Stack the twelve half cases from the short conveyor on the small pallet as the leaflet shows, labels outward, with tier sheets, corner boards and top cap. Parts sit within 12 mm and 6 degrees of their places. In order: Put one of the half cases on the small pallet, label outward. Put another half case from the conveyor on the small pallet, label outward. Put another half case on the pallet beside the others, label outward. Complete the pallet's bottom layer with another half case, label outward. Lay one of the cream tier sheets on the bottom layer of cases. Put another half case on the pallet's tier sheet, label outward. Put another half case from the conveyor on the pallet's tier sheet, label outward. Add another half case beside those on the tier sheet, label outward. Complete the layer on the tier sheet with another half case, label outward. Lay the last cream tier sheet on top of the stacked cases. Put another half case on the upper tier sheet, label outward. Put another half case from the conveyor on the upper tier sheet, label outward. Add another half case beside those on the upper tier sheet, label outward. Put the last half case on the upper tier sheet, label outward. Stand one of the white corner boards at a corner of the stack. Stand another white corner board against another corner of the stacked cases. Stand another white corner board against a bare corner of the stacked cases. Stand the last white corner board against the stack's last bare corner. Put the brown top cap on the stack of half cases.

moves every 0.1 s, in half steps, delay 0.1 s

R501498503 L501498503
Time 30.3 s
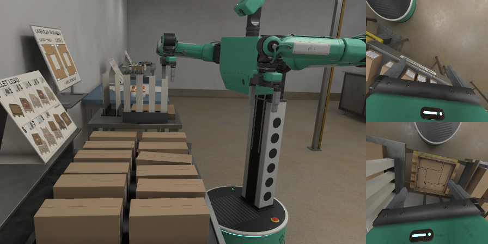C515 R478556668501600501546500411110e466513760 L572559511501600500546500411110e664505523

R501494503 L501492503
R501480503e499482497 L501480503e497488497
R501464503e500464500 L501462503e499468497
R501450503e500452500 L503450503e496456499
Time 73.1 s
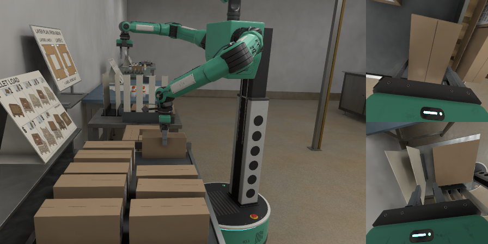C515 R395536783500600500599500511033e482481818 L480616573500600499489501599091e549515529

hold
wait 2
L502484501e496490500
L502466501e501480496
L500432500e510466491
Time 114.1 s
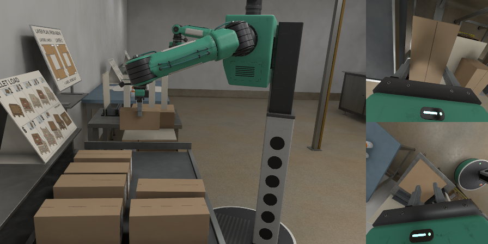C515 R486537800499600499585500447033e573491765 L444596618500600501489499599081e460530526

L501494496500500500500
hold
L503496499
L504502500500500500500
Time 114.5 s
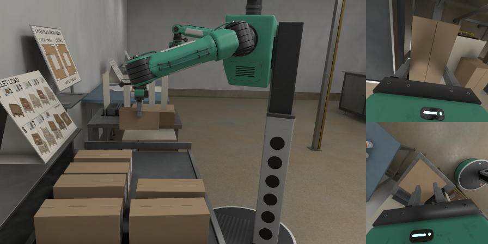C515 R486537800499600499585500447033e573491765 L444596618500600501489499599081e460530526

L506514500
L507530503497502501500
L511542504496502500500
L510542506
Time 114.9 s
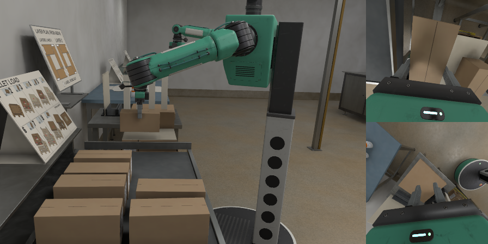C515 R486537800499600499585500447033e573491765 L445600619499600500490500599081e461532527

L509534506
L506522502
L504510500
L503500497
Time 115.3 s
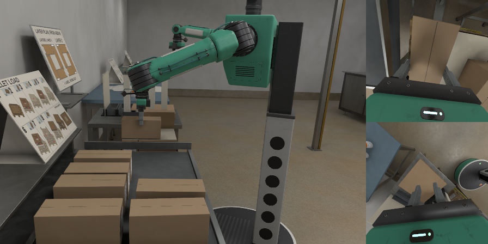C515 R486537800499600499585500447033e573491765 L447609620500600499490501600081e462537530

L503498497
hold
hold
L501500498500500500519
hold
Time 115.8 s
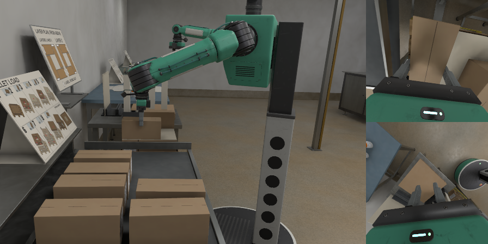C515 R486537800499600499585500447033e573491765 L447609620500600499490501600081e462537530

L501498498
L501496496
L501486496
L501472496
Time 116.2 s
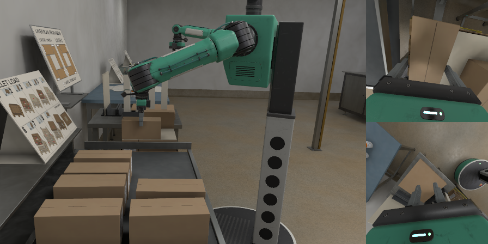C515 R486537800499600499585500447033e573491765 L447609620500600499490501600100e462537530

L500450494
L500432485
L494428465
L493438441
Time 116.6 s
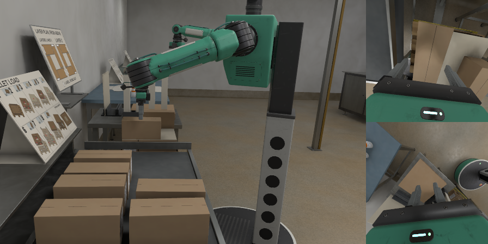C515 R486537800499600499585500447033e573491765 L446596617500600499490501600100e461531526

L487460413e512468427
L482482392e522470412
L479498378
L480504372
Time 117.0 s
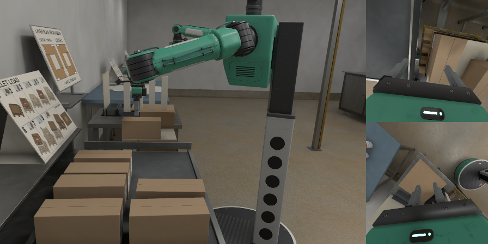C515 R486537800499600499585500447033e573491765 L443591599500600499490501600100e463526512

L480506372
L478506371499498502500
L479508369
L479508369
